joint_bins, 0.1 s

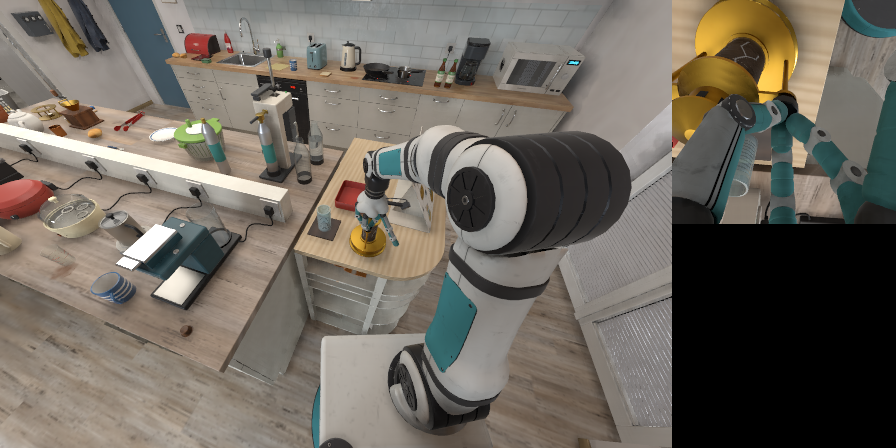R joints -7 11 115 -1 52 -104, 519 57 183, 3 -1 -100, -36 93 -2, 3, tips 0 -9 146, 112 -36 130, 6 8 146, -7 7 146, -113 -37 129. Torso joints 735. Base. Camera 17 185 777, 65 -2 -76, -2 -100 0

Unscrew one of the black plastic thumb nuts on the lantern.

128 128 129 128 127 87 15 128 127 128 128 128 128 128 128 128 129 129 129 128 128 128 128 128 128 128
